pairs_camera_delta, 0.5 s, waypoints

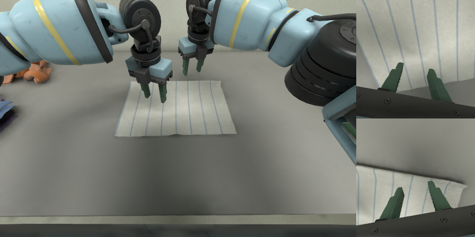R 55 -191 523, -6 50 87, 92 -31 24, 49. L -73 -73 428, 1 62 79, 92 31 -25, 48. Base. Head 0 52. Camera 372, 0 -62 -78

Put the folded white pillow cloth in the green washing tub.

R: position x=-57 y=+23 z=+23 rotation rx=+2.6 ry=+11.9 rz=+17.2 grip=+3 | L: position x=+61 y=+66 z=-10 rotation rx=-0.4 ry=-14.0 rz=-17.5 grip=+6 | base forward=+0 left=+0 turn_left=+0.0
